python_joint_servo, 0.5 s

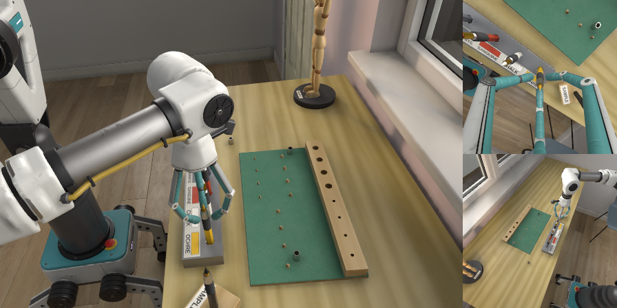R joints 90 78 -81 108 -91 93 -64, 460 -374 866, 0 0 -100, 6 -100 0, 27, tips 0 -20 200, 17 9 199, -17 10 199. Torso joints 264. Base. Camera 499 -843 1411, 4 76 -65, 99 -12 -8
arm.servo_j([1.571, 1.360, -1.415, 1.877, -1.588, 1.624, -1.117])
arm.gripper.move(0.027)
arm.move_thumb(0.000, -0.020, 0.200)
arm.move_index(0.017, 0.009, 0.199)
arm.move_middle(-0.017, 0.010, 0.199)
torso.move(0.264)
base.move(0.000, 0.000, 0.000)

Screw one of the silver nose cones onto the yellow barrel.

arm.servo_j([1.574, 1.364, -1.422, 1.879, -1.588, 1.618, -2.472])
arm.gripper.move(0.012)
arm.move_thumb(0.000, -0.015, 0.198)
arm.move_index(0.012, 0.007, 0.197)
arm.move_middle(-0.011, 0.007, 0.198)
